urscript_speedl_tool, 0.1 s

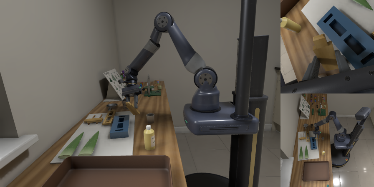R -70 295 908, -3 83 -56, -91 22 36, 39. Base. Camera 1233, -2 24 97, 100 8 0

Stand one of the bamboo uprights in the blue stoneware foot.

speedl(in_tool([0.093, -0.067, 0.042, 0.16, 0.51, -0.38]), a=5)
rq_move(191)
set_base([0.000, 0.000, 0.00])
